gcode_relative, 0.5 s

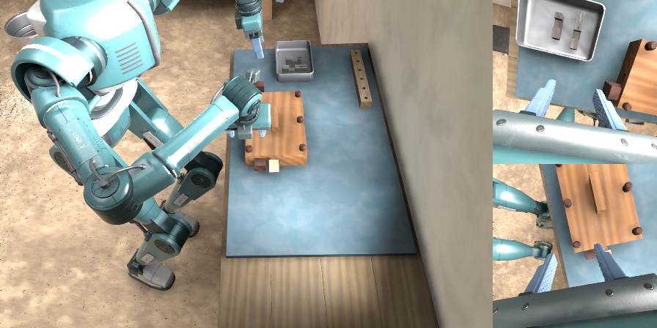R 416 -78 945, -14 39 -91, 95 33 0, 60. L 329 259 926, 16 6 -98, 33 -94 -1, 60. Base. Camera 714 -782 1756, -25 58 -77, 94 34 -5

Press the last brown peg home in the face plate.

T1 G91 G1 X20.1 Y-58.4 Z11.0 A1.0 B0.3 C0.0 S60.3
